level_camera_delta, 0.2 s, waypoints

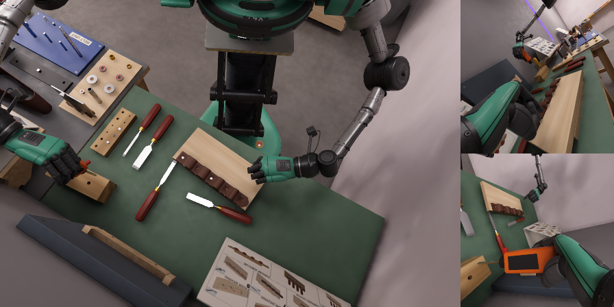R -374 655 173, 10 86 -50, 99 -15 -5, 2, tips 5 40 119, 23 60 124, 4 52 120, -12 53 120, -28 58 109. L 100 803 226, -50 87 0, 87 50 1, 0, tips 21 -44 81, 18 -48 125, 6 -44 74, -10 -40 66, -22 -39 60. Base. Camera 1732, 3 94 33, 100 -4 0

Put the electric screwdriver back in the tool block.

R474505494494492502498t506525489i497482494m500497499r500498500l500500500 L500500500t500500500i499500500r500500500l500500500 B500500500
